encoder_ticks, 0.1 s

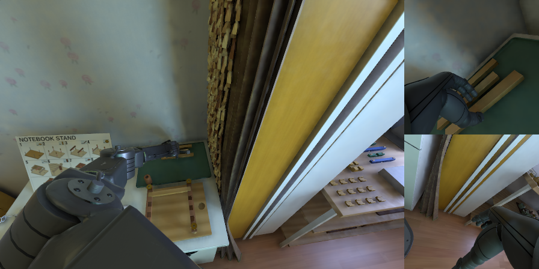R joints -25 38 -33 86 -10 -17 43, 223 -260 672, -9 -3 -100, 95 29 -10, 81, tips 13 -10 103, 18 89 104, 3 90 105, -11 90 102, -24 88 86. L joints 31 47 -59 50 19 -34 80, 516 513 781, 3 4 -100, -73 -69 -4, 28, tips 12 -19 105, 20 -59 105, 5 -59 105, -8 -33 55, -18 -32 50. Torso joints 860. Base. Head 35 45. Camera 119 48 1533, 58 41 -70, 58 -81 0
1767,2485,1670,3025,1933,1860,2533,81,13,-10,103,18,89,104,3,90,105,-11,90,102,-24,88,86,2399,2581,1380,2620,2265,1663,2962,28,12,-19,105,20,-59,105,5,-59,105,-8,-33,55,-18,-32,50,860,0,0,2048,2451,2556

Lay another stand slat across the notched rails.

1767,2485,1670,3025,1933,1860,2533,81,13,-10,103,18,89,104,3,90,105,-11,90,102,-24,88,86,2397,2560,1382,2586,2249,1681,2969,27,12,-19,105,20,-59,106,5,-60,105,-9,-33,55,-18,-32,49,860,0,0,2048,2450,2556
